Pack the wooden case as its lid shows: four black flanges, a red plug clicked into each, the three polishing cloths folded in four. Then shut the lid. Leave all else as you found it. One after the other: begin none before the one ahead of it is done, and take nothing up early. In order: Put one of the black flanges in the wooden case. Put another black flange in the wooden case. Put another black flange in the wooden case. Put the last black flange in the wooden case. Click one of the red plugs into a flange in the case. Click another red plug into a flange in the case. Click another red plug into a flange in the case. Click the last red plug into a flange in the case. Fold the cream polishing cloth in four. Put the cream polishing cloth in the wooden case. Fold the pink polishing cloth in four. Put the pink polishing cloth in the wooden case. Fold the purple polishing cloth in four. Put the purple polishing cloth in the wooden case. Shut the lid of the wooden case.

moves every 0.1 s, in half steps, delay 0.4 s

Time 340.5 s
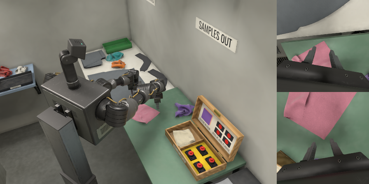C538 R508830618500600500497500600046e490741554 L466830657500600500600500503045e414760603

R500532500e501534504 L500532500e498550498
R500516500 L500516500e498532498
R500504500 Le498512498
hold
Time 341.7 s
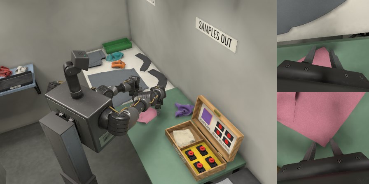C538 R508843618500600500497500600046e490754554 L466843657500600500600500503045e414773603

R498508500 L500506498
R498506500 L500506500
R500506500 L498506500
R500506500500500500492 L498506500500500500492
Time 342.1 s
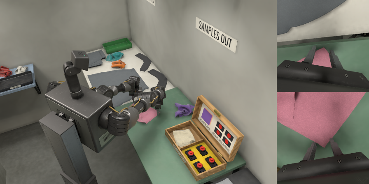C538 R508844618500600500497500600046e490755554 L466844657500600500600500504045e414773604

hold
hold
hold
L500508500
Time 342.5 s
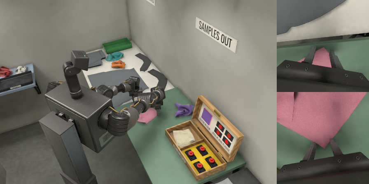C538 R507844618500600501497499600042e490755554 L466844657500600500600500504045e414772604

hold
R500506500500500500493 L500506500500500500494
hold
hold
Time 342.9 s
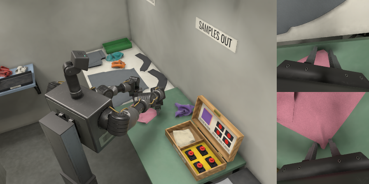C538 R507844618500600501497499600038e490755554 L466844657500600500600500504037e414772604

R502506498
R502506498500500500494 L498506500500500500493
hold
L498508502
hold
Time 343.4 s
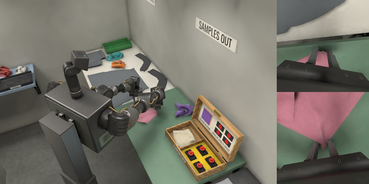C538 R507844618500600501497499600031e490755554 L466844657500600500600500504031e414772604

R502506498498502500493 L498506502500500502493
hold
R500506500500500500500
hold
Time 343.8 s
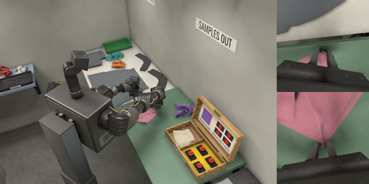C538 R507844618500600501497499600025e490755554 L466844657501600500600499504025e414773604

R502508498500500500493 L500506502500500500494
hold
R502506498
hold
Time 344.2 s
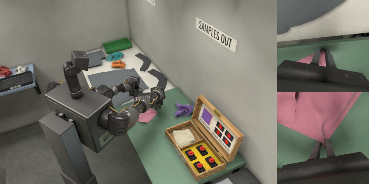C538 R507844618500600501497499600018e490755554 L466844657500600499600500504018e414772604

R502506498498500500496 L498506502502500500495
hold
L498506502500500500503
L498508502
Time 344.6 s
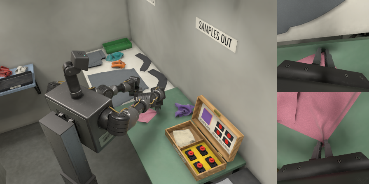C538 R507844618500600501497499600012e490755554 L466844657500600499600500504012e414772604

R502508498500500500495 L498506502500500502495
hold
R503506496
hold
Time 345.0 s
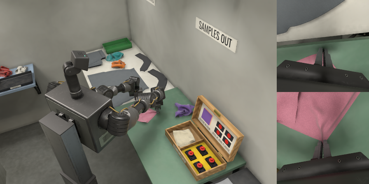C538 R507844618500600501497499600006e490755554 L466844657501600499600499503006e414772604

L496508501
hold
R503508496 L496506501
hold
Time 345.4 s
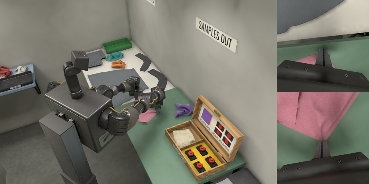C538 R507844618499600501497499600002e490755554 L466844657500600499600500503002e414772604

hold
hold
R503504496 L497504504
R503492496e498488500 L497492504e500484500
R503474496e498470500 L497474504e498470500
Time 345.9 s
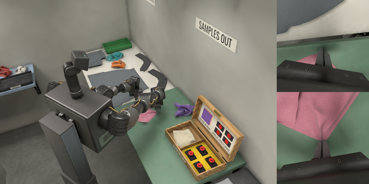C538 R507844618499600501497499600002e490755554 L466844657501600499600499503002e414772604

R503454496e500454500 L498454502e496462497
R503446494e502448502 L494446501e496462497
R503452494e502452502 L496452501e498460498
R503458496e500458500 L498458502e500460500
R504462499e500462500 L497462504e500460500
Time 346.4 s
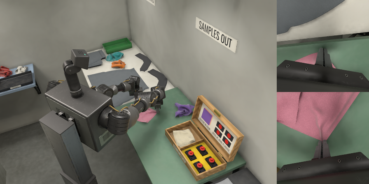C538 R507841619499600501497499600002e490750554 L466841657500600499600500503002e414768604

R504464499e500464500 L497464504e500460500
R503466496e498466498 L498466502e500460500
R503476494e497476495 L498474502e500458502
Le497476504
